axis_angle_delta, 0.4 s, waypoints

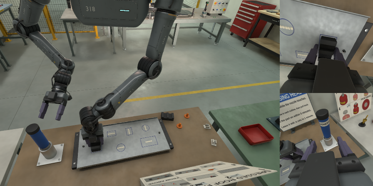R 283 -294 181, 89 -11 -45, -12 -99 0, 72. L 335 -86 42, 1 0 -100, 21 -98 0, 55. Base. Camera 751 101 758, -75 5 -66, 2 100 5

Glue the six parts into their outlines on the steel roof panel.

right position: 0.0 0.0 0.0
left position: 0.0 0.0 0.3; rotation: -0.44 -0.90 0.00 0.2; gripper: 5.5
base: 0.0 0.0 0.0
